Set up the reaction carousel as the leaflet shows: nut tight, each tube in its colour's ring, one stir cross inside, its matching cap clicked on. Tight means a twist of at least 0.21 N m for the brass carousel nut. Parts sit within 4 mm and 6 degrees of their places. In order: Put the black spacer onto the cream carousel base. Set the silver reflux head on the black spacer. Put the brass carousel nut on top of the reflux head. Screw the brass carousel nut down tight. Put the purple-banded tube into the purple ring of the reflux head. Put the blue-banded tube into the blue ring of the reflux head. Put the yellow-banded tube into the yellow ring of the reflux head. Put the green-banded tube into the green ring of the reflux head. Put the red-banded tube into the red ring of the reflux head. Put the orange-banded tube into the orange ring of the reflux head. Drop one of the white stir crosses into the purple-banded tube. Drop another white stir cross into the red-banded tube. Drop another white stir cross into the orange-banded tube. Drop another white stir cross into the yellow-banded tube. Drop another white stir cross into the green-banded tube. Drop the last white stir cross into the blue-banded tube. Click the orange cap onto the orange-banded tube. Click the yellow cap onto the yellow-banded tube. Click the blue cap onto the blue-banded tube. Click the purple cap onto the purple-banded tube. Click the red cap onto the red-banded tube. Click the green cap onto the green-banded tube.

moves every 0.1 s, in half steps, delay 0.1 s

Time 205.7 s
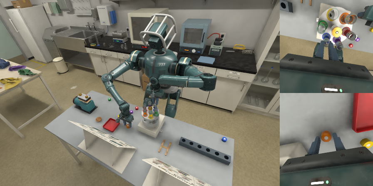C539 R455734429500600500413500550041e417653490 L512676433500600500413500550014e583616406

R500508500 L500500500
hold
hold
R500498500500500500460 L500500500500500500513
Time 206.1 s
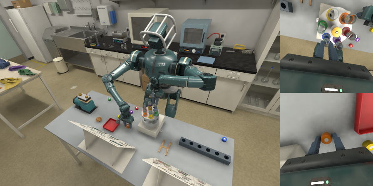C539 R456736429500600500413500549041e418655489 L512676433500600500413500550014e583616406

hold
hold
hold
R500496500 L502496500
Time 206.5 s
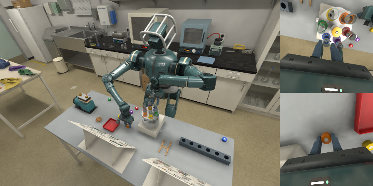C539 R456735429500600500413500549030e418655489 L512676433500600500413500550027e583616406

R500476500500496500500 L506478496
R500448500500494500500 L514460492500498500500
R500422500500490500500 L541454479
R502408500502484500500 L567458464500498500500
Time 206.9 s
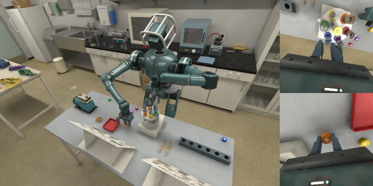C539 R455725429500600500411500545030e416649490 L517669430500600500413500549027e589614407

R508400498502482500500 L581468456e595504525
R512400496500482500500 L585474454500498498500
R518400494500482500500 L585480454500496498500
R528402495502482500500 L579484456
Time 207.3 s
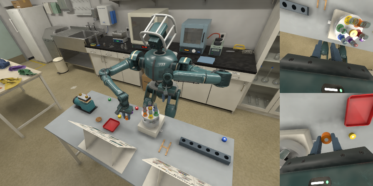C539 R457706429500600499406500534030e415641490 L533663421500600500412500548027e605615411

R540408493502482500500 L565486466
R548412491500482500500e523450477 L545490475500498498500
R556418488500484500500 L522494487
R566426486500484500500
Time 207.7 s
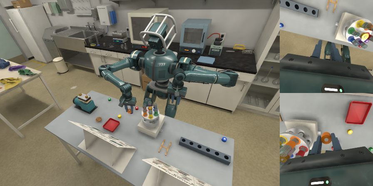C539 R468683427500600500402500519030e420628485 L545660415500600500411500546027e619620418

R576436484500482500500 L500500500500500500500
R580442484500482500500
R580450484500484500500
R574462486500486500500
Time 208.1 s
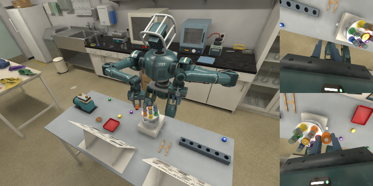C539 R483671424500600500400500507030e428623478 L545660414500600500411500546027e619621418

R554488489500488500500
R532508495500492500500
R514512498500496498500
hold
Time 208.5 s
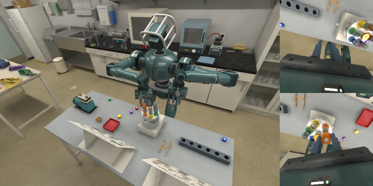C539 R494669422500600500400500500030e437621472 L545660414500600500411500546027e619621418

hold
hold
R500514496
R498526492
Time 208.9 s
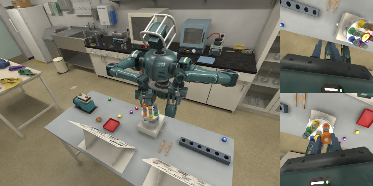C539 R494670422500600500400500499030e437622472 L545660415500600500411500546027e619621418

R498526494
R498518498
R500514500
R500512500
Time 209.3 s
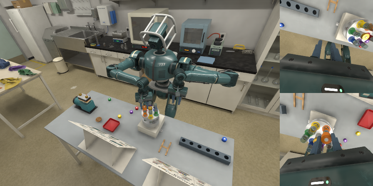C539 R494675421500600500400500499030e437624471 L545660415500600500411500546027e619621418

R500510500
R500510500
hold
hold
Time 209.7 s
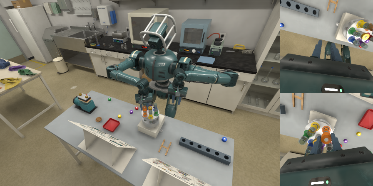C539 R494677421500600500400500499030e437625471 L545660415500600500411500546027e619621418

hold
R500506500
R500514500
R500522500
R500526502
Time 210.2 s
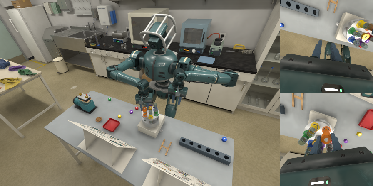C539 R494678421501600500400501499030e437626471 L545660415500600500411500546027e619620418

R500528502
R498524500
R498516500
R498506500
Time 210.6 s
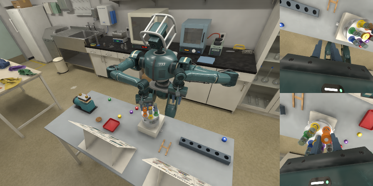C539 R494678421500600499400500500030e437626471 L545660415500600500411500546027e619620418

R500494500
R500486502
R500486502
L500500500
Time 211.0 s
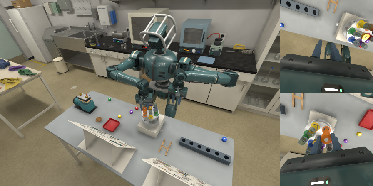C539 R494677421500600500400500499030e437626471 L545660414500600500411500546027e619621418

hold
hold
R500504500
R500510500
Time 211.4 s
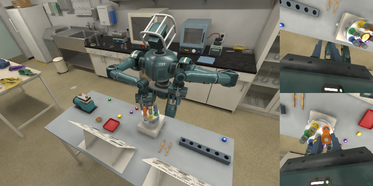C539 R494677421501600500400501499030e437625471 L545660414500600500411500546027e619621418

R500510500
R500508500
hold
hold
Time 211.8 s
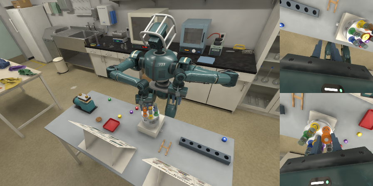C539 R494678421501600500400501499030e437626471 L545660414500600500411500546027e619621418

R500500500500500500511
hold
hold
hold
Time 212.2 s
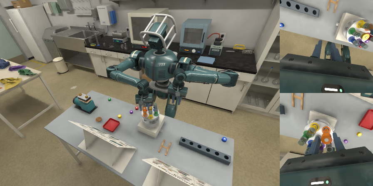C539 R494678421500600500400500499041e437626471 L545660414500600500411500546027e619621418

R500496500
R500480500
R498462502
R482462512500504500500
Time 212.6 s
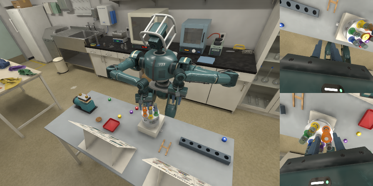C539 R494675421501600500400501499041e437625471 L545660414500600500411500546027e619621418

R459474525500508500500
R437498540500512500500
R423518550500514500500e428504556
R418532554500516500500
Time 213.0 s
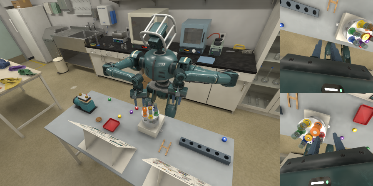C539 R481673429500600500400500508041e425623480 L545660414500600500411500546027e619621418

R418534554500516500500
R420536554502514500500
R418536554502514500500
R418538554502516500500
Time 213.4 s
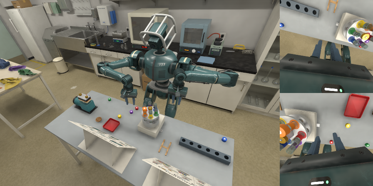C539 R465680439500600500402500518041e414627492 L545660414500600500411500546027e619621418

R421540552502516500500
R425546550500514500500
R429556548500514502500e470522575
R437568542502514502500e478522563
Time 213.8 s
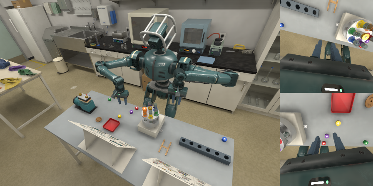C539 R448689451501600500404501529041e404632510 L545660414500600500411500546027e619621418

R445576537502514500500
R453584531500514500500
R463590525500516500500
R474594517500516500500
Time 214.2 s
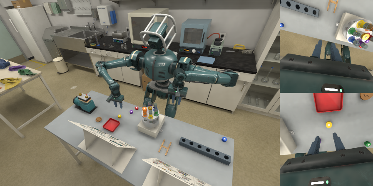C539 R437707458500600500408500540041e400639522 L545660414500600500411500546027e619621418

R484592512500514500500
R492576506500510500500
R498554502498506502500
R500526500498504502500
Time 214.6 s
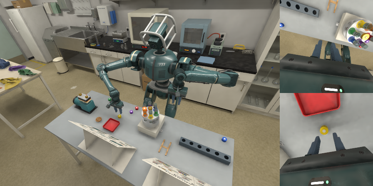C539 R433725460501600501412500548041e401647524 L545660414500600500411500546027e619620418

hold
hold
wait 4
R500500498
hold
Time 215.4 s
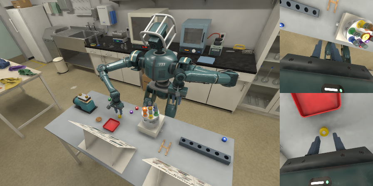C539 R433727460500600500413500549041e401648524 L545660414500600500411500546027e619620418

hold
hold
R500516490
R500532482
R502540486
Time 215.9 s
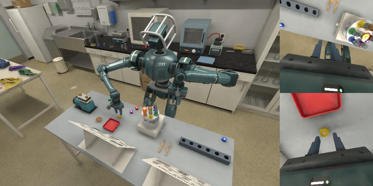C539 R433728459500600500413500549041e401649523 L545660415500600500411500546027e619620418

R502536496
R500522500e502502492
hold
hold
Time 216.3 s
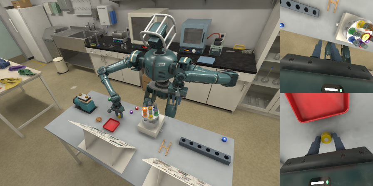C539 R434736457500600500413500549041e402651520 L545660414500600500411500546027e619620418

hold
R498500500500500500460 L500500500500500500513
hold
R500500500
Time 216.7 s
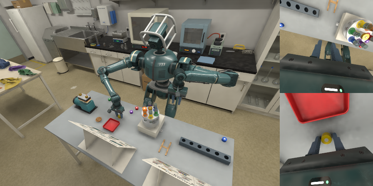C539 R434735457500600500413500549035e402651519 L545660414500600500411500546034e619620418

hold
R500494500 L504502500
R500470500500498500500 L520514495500494500500
R502442498500494500500 L542530489500486500500
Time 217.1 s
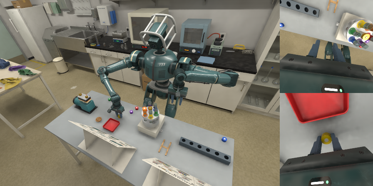C539 R434734457500600500413500549030e402651520 L546661414500600500411500546040e619621418

R508414494500490500500 L562544484500480500500
R516398490500488500500 L575552480500476500500
R526394485502486500500 L581556478500474500500
R535398479502486500500 L583556478500474500500
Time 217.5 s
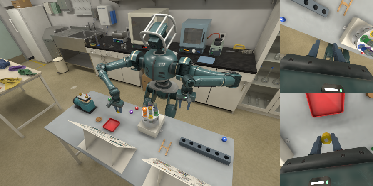C539 R437712455500600500409500541030e401642520 L562672410500600500404500528040e634631429

R547406471500486500500 L583556478500474500500
R557414466500486500500 L583558478500474498500
R567422458502488500500e522460435 L583558478500474498500
R573430454502488498500e532460425 L583558478500474500500e530528563
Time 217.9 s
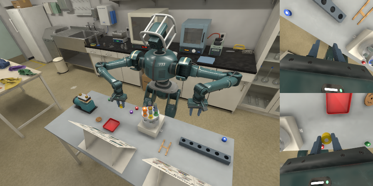C539 R447694449500600500405500532030e403636513 L578683405500600501401500511040e642637440

R579440450500486500500 L583558478498474500500e526524559
R583446448498486500500 L583556478498474500500e521522555
R585448448498486500500 L583556478500474498500
R585450448500486500500 L583556476500474498500
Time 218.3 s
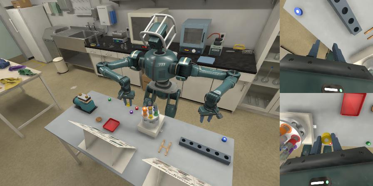C539 R465681439500600500402500522030e411628496 L597696400499600500400499491040e649642453

R585452448500486500500 L583558478500474498500
R585450448500486500500 L583558478498474500500
R585452448498486500500 L583558478498474500500e504510518
R586456446498486500500 L581558478500474500500
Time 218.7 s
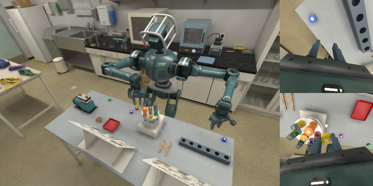C539 R486669426500600500400500510030e431621476 L617711394500600500405500469040e651644460

R586470446500488500500 L575562480500474500500
R581488450500488500500 L566564484498476498500
R557514466498490500500 L546556487498480498500
R529532481498492498500 L524544493500486500500
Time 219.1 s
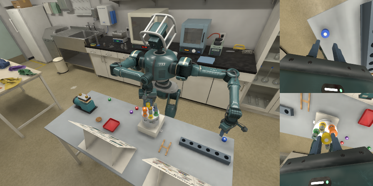C539 R502665416500600501400500502030e445619468 L630723391500600500411500454040e651643459

R508526492498496498500 L508522498
L500506500498498500500
hold
R500500500
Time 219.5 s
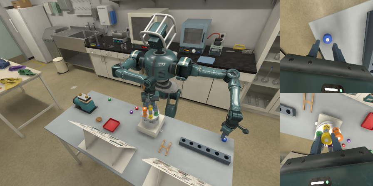C539 R504669415500600500400500499030e449621466 L632727390500600500414500449040e650643457

hold
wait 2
L498500498
hold
hold
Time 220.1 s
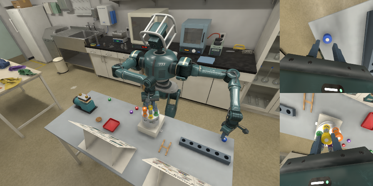C539 R504669415500600500400500499030e449621466 L632727390500600500414500449040e650643457

hold
R500514502
R498528502
R498528500
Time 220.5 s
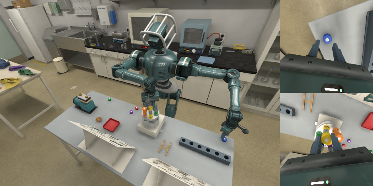C539 R504671415500600500400500499030e449622466 L632727390500600500414500449040e650643457

R500518500
R500514500
R500512500
R500510500
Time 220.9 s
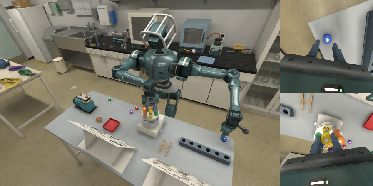C539 R504675415500600500400500499030e448624466 L632727390500600500414500449040e650643457

R500510500
hold
R500502500
hold
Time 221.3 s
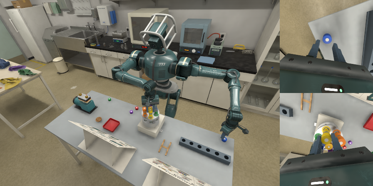C539 R504677415500600500400500499030e448625466 L632727390500600500414500449040e650643457

hold
R500508500
R500516500
R500520500
R500526502 L500500500
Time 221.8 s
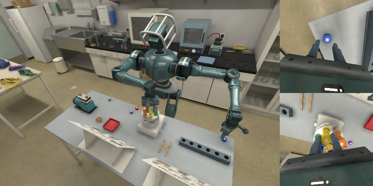C539 R504678415500600499400500499030e448626466 L632727390500600500414499449040e650643457

R500528502
R498524500
R498516500
R498506500
